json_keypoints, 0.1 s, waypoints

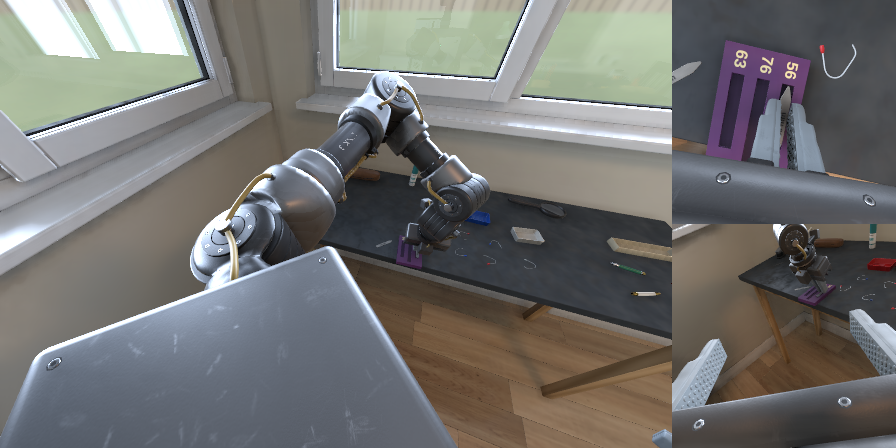R 472 -72 988, -14 97 -22, 99 13 -4, 110. L 510 362 789, 27 30 -92, 74 -67 0, 8. Camera 86 74 1327, 31 64 -70, 90 -43 0
{"right": {"points": [488.5, -187.7, 1014.5, 407.4, -80.4, 991.2, 536.2, -63.1, 985.7]}, "left": {"points": [477.7, 326.9, 898.6, 519.9, 353.2, 788.5, 499.2, 371.8, 788.5]}}

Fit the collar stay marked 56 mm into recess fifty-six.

{"right": {"points": [488.3, -187.7, 1014.6, 407.3, -80.4, 991.3, 536.0, -63.1, 985.8]}, "left": {"points": [476.4, 327.9, 897.5, 516.2, 356.1, 787.4, 501.3, 369.9, 787.4]}}
